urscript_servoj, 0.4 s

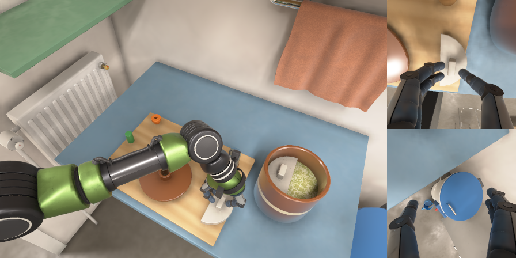R joints 17 34 49 11 -103 -17, 667 -324 98, 42 25 -87, 91 -13 40, 126, tips 0 -75 146, 12 74 147, -12 74 147. L joints -17 5 86 32 -69 122, 506 40 65, -1 2 -100, 37 -93 -2, 26, tips 0 22 145, 12 -21 146, -12 -21 146. Torso joints 786. Camera 294 -114 696, 38 48 -79, 77 -64 -2
servoj([0.2926, 0.5978, 0.8605, 0.1932, -1.7916, -0.3048]) # right
rq_move(0) # right
set_thumb([0.000, -0.075, 0.146]) # right
set_index([0.012, 0.074, 0.147]) # right
set_middle([-0.012, 0.074, 0.147]) # right
servoj([-0.2891, 0.0945, 1.5063, 0.5590, -1.1994, 2.1341]) # left
rq_move(202) # left
set_thumb([0.000, 0.022, 0.145]) # left
set_index([0.012, -0.021, 0.146]) # left
set_middle([-0.012, -0.021, 0.146]) # left
set_torso([0.786])

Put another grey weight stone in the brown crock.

servoj([-0.2892, 0.0989, 1.4325, 0.5751, -1.1391, 2.0929]) # left
set_thumb([0.000, 0.023, 0.145]) # left
set_index([0.012, -0.022, 0.146]) # left
